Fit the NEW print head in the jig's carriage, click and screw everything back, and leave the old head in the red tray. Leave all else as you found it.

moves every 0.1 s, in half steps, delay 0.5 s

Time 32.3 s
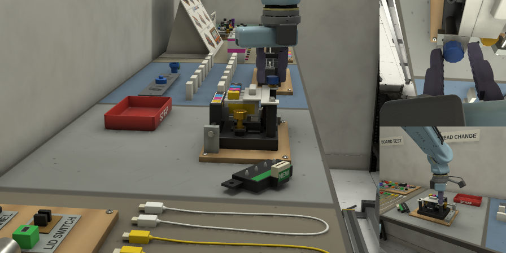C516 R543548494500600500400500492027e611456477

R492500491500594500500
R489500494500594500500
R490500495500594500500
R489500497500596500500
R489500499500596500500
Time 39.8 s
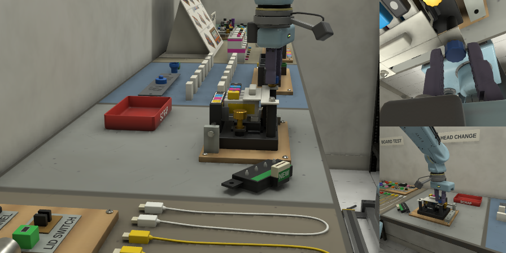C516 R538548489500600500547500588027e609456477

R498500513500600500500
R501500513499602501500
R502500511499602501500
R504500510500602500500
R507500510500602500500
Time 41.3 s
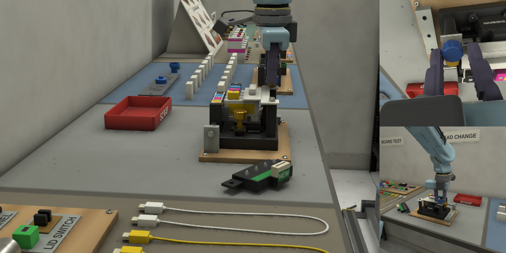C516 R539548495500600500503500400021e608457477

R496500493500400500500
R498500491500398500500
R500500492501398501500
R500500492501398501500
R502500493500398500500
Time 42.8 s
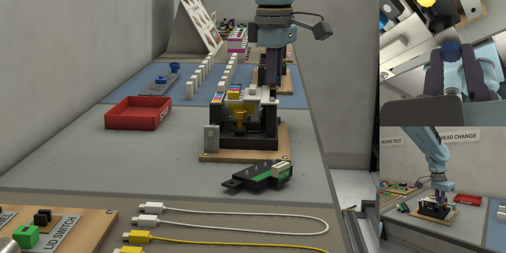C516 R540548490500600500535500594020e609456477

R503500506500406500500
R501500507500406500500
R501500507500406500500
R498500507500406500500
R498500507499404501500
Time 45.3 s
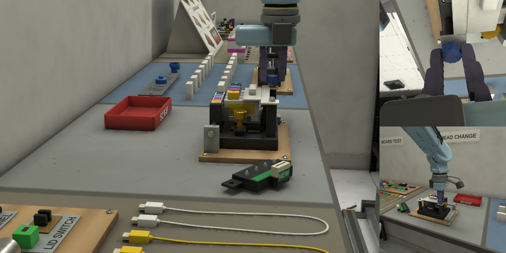C516 R542548493500600500400500496020e611456477

hold
hold
R500490500
R500474500500502500500
R503470506500516500500
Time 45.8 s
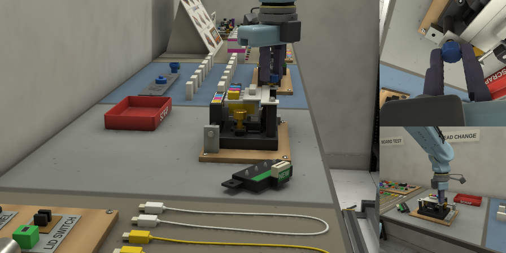C516 R541547495500600500420500440020e610456477

R506482513500540500500
R510502520500566500500
R516518526500588500500
R516536526500586500500
R512552519500564500500
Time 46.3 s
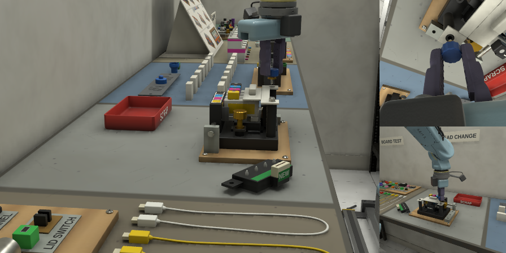C516 R541544495500600500419500441020e612456477

R505564512500538500500
R503566506
R501550501
R500522500
R500504500500500500500
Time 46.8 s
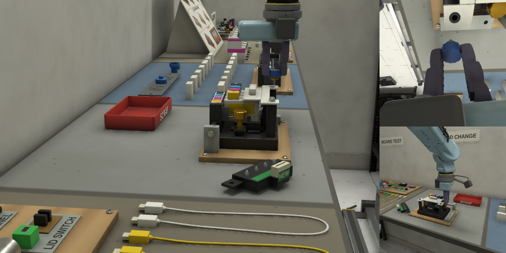C516 R545550501500600500400500507020e610456478

hold
hold
R500502500
R500504500
R500506500
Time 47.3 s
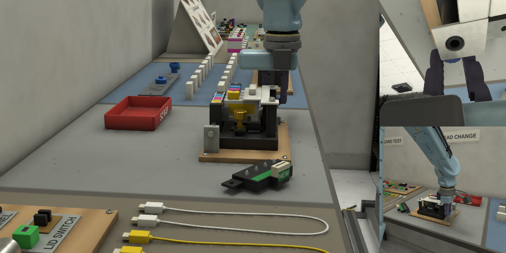C516 R545560502500600500401500514020e604457480

R500508500
R500508500
R500508500
R500508500
R500510500
R500510500
R500508500
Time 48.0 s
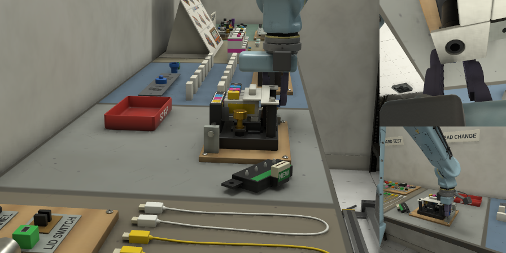C516 R545561502500600500401500514020e603457480

R500506500
hold
hold
R500500500
hold
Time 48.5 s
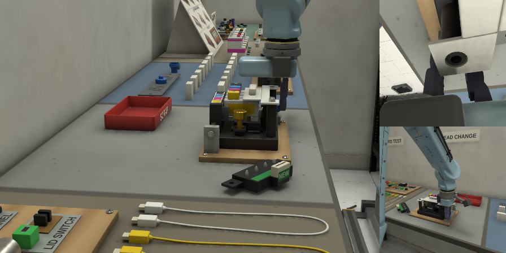C516 R545564502500600500401500514020e602458481

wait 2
R500500500500500500510
R500502500500500500507
R501502501
hold
R501488499
R501462499
R500436494500510500500
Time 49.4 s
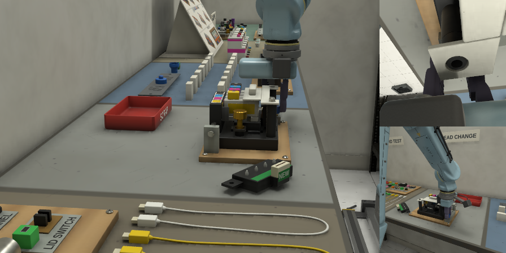C516 R545564502500600500401500514025e601458481

R491418481500532500500
R480422466500552500523
R474446456500568500500
R468468453500578500500
R469478450499580499500
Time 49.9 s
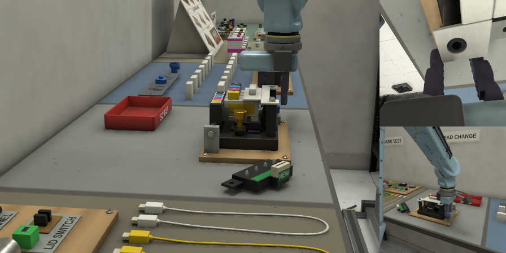C516 R545559502500600500401500515027e604457480

R469480450499582499500
R467482452500582500500
R469484450500582500500
R469484450500582500500
R470494455500576500500
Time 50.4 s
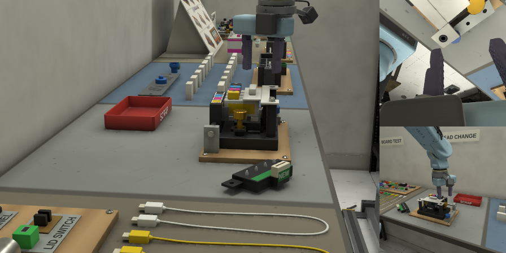C516 R539543492500600500426500567050e612456476

R478522466500556500500
R488546481500532500500
R496552493
R499542499
R500526503
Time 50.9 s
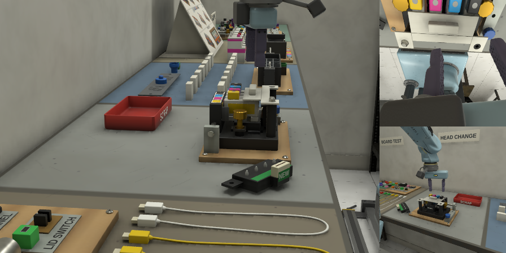C516 R531538478500600500493500600050e607457475

R501512504500500500460
R501504504500500500460
R500500503500500500460
R500500500500500500490
R500500500499500501490
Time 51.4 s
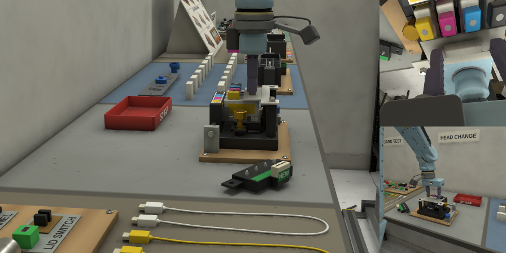C516 R529549474500600500514500599050e600458475

R500500500500500500490
R500500500500500500500
hold
hold
hold
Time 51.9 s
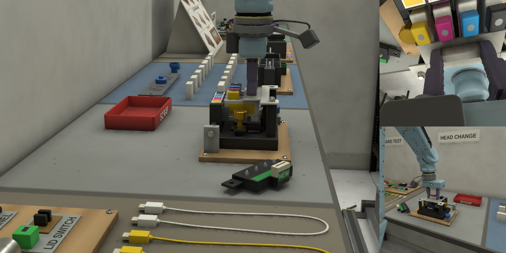C516 R529550475500600500514500599039e599458475

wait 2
R500484500
R501466501
R503452503500498500500
R502450509500490500500
R507470531500464500500
R514494555500440500500
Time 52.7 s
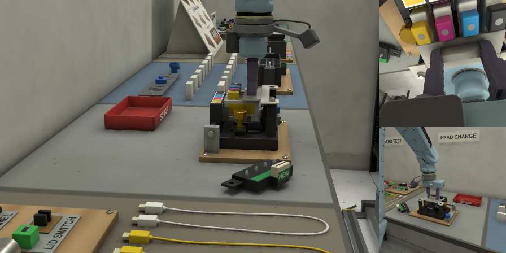C516 R529550475500600500514500599039e600458475

R518506567499428499500
R519506569500424500500
R518508570501422501500
R519508569501422501500
R519508569501424499500
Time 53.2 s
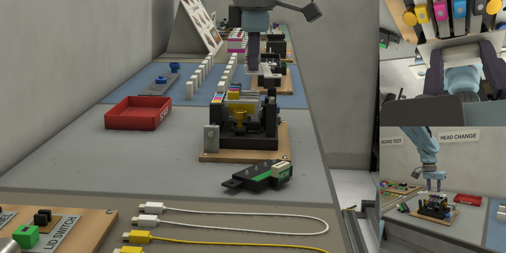C516 R529540478499600500502500600039e605457475

R518510570501422499500
R518520570500422500500
R519532569500424500500
R514558552500442500500
R508582530501466501500
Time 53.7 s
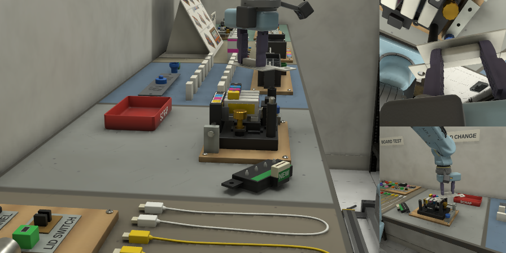C516 R534541497500600500437500577039e606457478

R504594513501484501500
R500592503
R500574500
R500548500500500500500
R501522499
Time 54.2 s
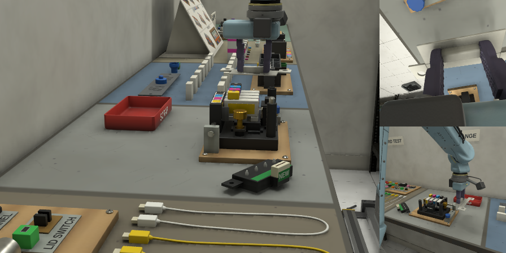C516 R538549514500600500402500521039e602458483

hold
hold
hold
R500502500500500500511
hold
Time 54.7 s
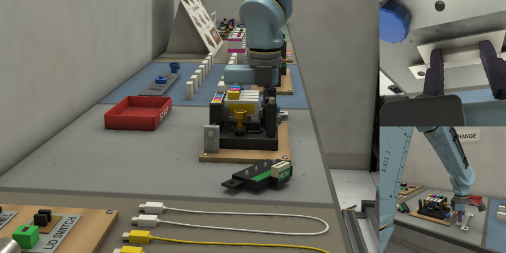C516 R539571516500600500401500514039e590462489

hold
hold
R503486500
R503456500
R499428490
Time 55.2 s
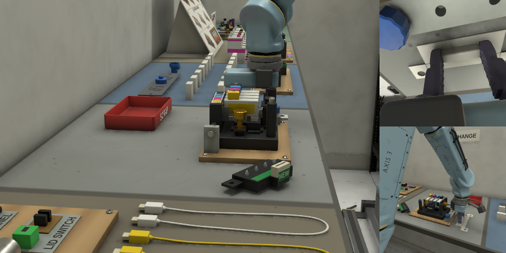C516 R539572516500600500401500514041e590462490

R492410470
R479414441500500500479
R466430412
R457446393
R455454384
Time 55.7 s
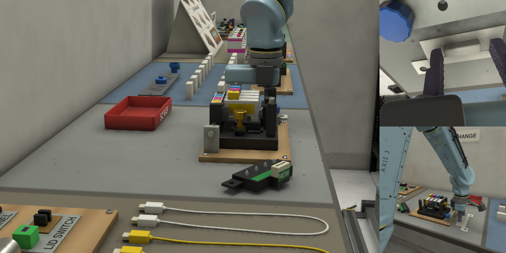C516 R539565516500600500401500514050e596460487

R458458387
R460462396
R469484418
R480520448
R488544475
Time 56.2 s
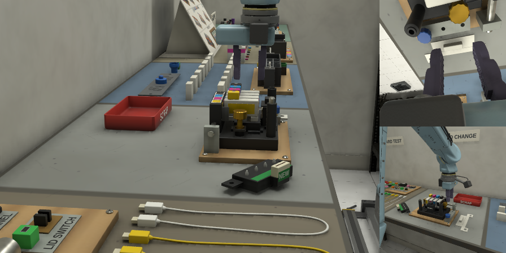C516 R533547498500600500401500514029e603457479

R496550493
R499542499
R497524500
R497510500500500500471
R499504501
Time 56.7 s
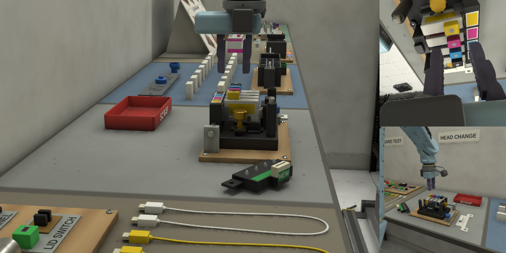C516 R524542473500600501401500514029e599458476

R499500501
R499500501
hold
hold
hold
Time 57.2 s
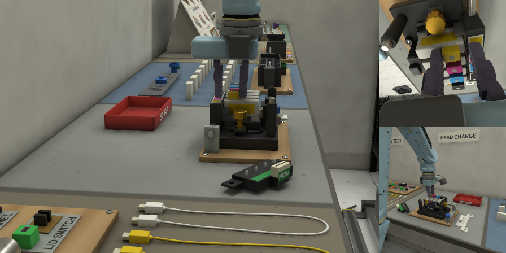C516 R523551472500600500401500514027e594459476

hold
R499482501
R500460500
R500426500
R499406501
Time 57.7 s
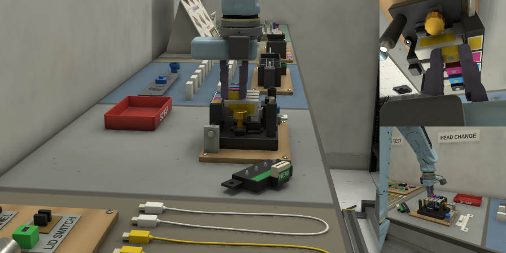C516 R523551472500600500401500514018e594459476

R493416501
R480444502
R445480504
R412512510
R395538512
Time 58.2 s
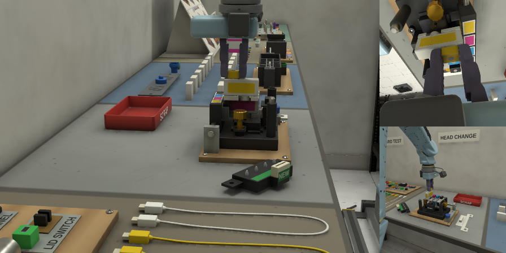C516 R523539472500600500401499514018e598458476

R396552513
R422572509
R453592505
R483602502
R496600501
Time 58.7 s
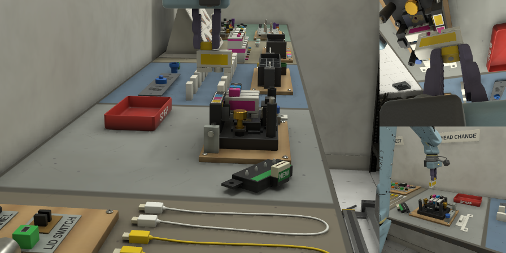C516 R509531474500600500401500514018e591460477

R500578500
R501550501
R503524500
hold
hold
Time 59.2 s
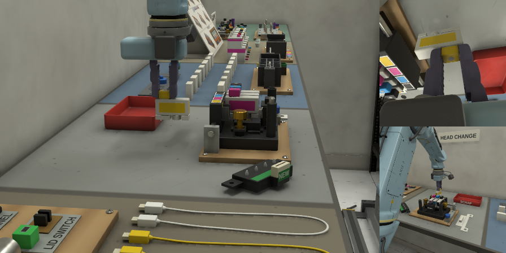C516 R494554475500600500401500514018e570470479

hold
R500500500500500500511
hold
hold
hold
R501486499
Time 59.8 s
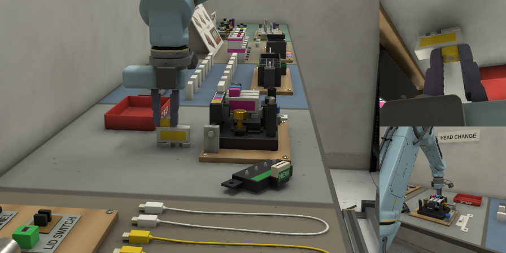C516 R494563475500600500401500514018e566472480

R504462499
R517448501
R535452503
R562456503
R592450506
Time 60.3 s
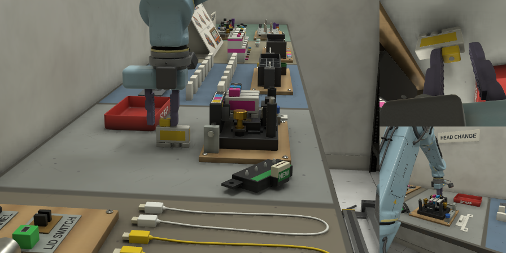C516 R494563475500600500401500514029e566472480

R604446508
R599450508
R573474504
R542506502
R515532502
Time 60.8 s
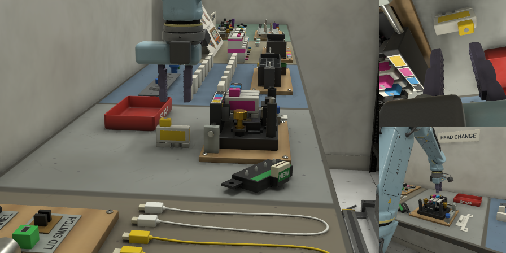C516 R505550476500600500401500514029e582464479

R504542502
R500536500
R496522501
R496508501500500500471
hold
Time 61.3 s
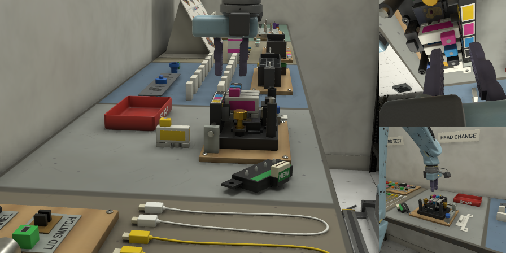C516 R524543477499600500401499514029e598458477

R497500500
hold
hold
hold
hold
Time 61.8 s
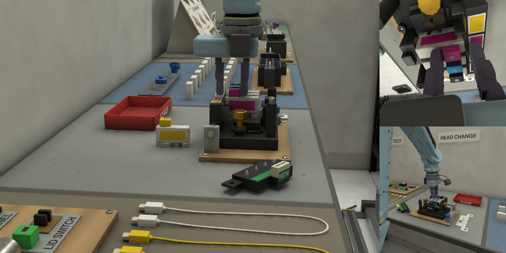C516 R524551478500600500401500514027e595459478

hold
R500486500
R500466500
R500440500
R497424500
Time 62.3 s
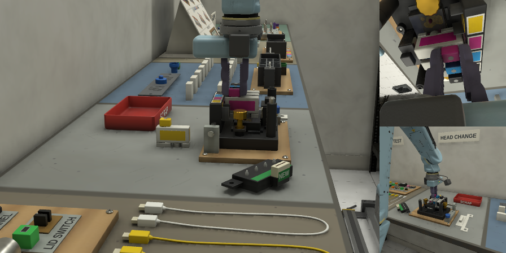C516 R524551478500600500401500514018e595459478

R492438500
R477466502
R444494510
R413510514
R397526515
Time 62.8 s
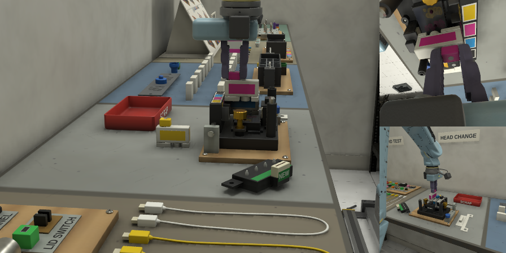C516 R524541478500600500401500514018e598458477

R403536515
R426558510
R454578506
R479588503
R494588503
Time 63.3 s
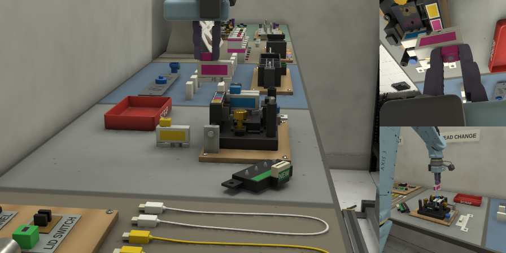C516 R509536480500600500401500514018e590461479

R503568500
R501544499
R500520500
hold
hold
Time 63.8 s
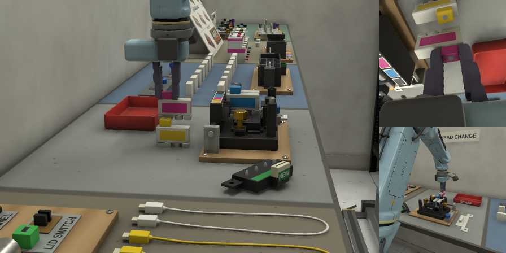C516 R495555481500600500401500514018e570470482

hold
R500500500500500500511
hold
R501500499
hold
R501496499
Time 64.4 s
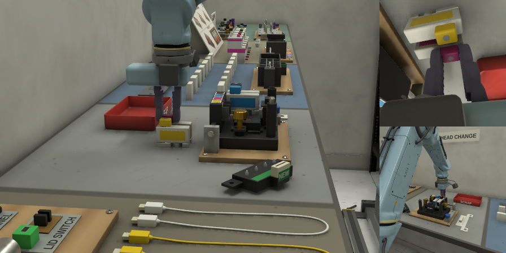C516 R495563482500600500401500514018e567472483

R503476500
R507452499
R525448501
R548456502
R579452504
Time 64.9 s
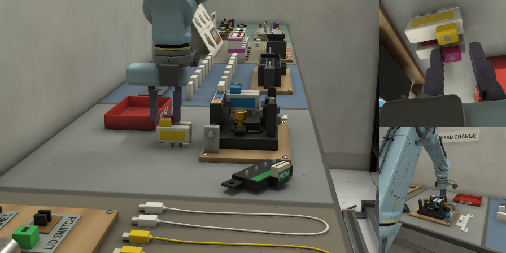C516 R495563481500600500401500514029e567472483

R600446504
R603448504
R589460503
R558488502
R528518501
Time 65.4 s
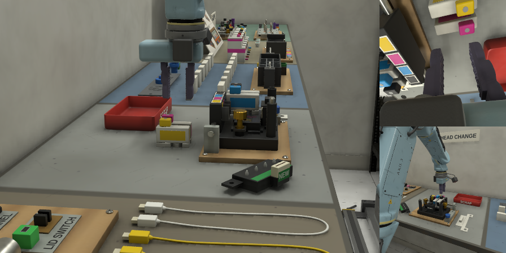C516 R503552482500600500401500514029e575467482

R507540502
R501544501
R497530500
R496514501500500500471
hold
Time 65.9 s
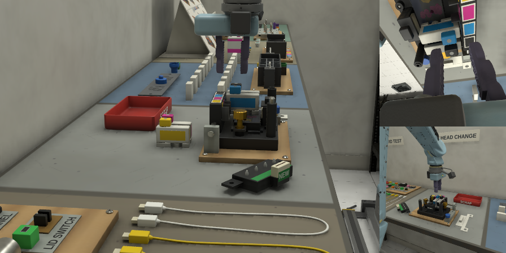C516 R525543483499600500401499514029e599458478

R497502500
hold
hold
hold
hold
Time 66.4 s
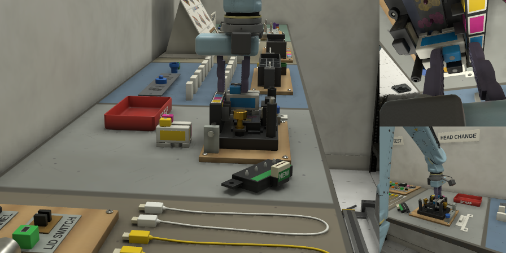C516 R525551483500600500401500514025e596459479

hold
R500486500
R500468500
R500442500
R496428501
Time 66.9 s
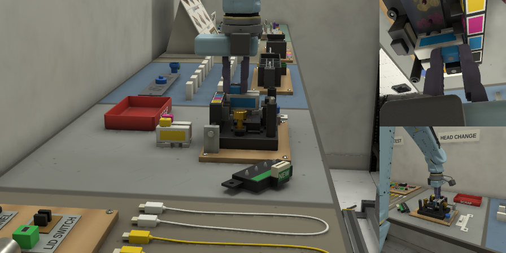C516 R525551483500600500401500514018e595459479

R479442503
R454468509
R421490514
R399500516
R401518516
R419536514
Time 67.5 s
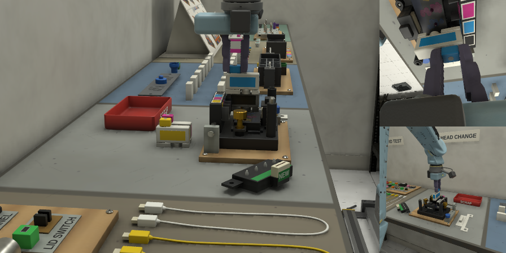C516 R524540483500600500401500514018e600458478

R447562510e439530507
R473584506e453524502
R493590501
R500586500
R501566499
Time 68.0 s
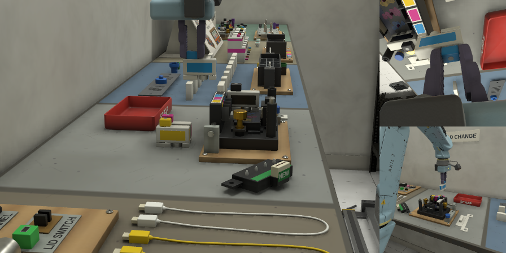C516 R504537486500600500401500514018e582464482

R500542500
R500520500
hold
hold
hold
